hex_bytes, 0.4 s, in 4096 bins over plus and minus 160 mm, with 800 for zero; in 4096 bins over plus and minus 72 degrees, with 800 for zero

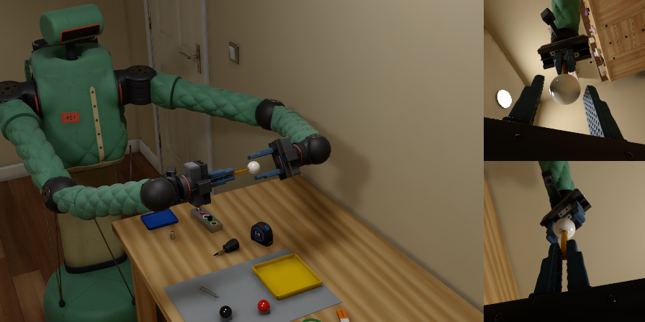R -47 760 1452, 85 1 52, -6 -99 12, 8. L 26 759 1497, -85 -1 -52, 30 81 -50, 47. Camera 1117, -1 44 90, 100 2 0

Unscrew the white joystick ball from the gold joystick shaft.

7FB7F98047FF8018ACFEF8008018018077FF8A991A
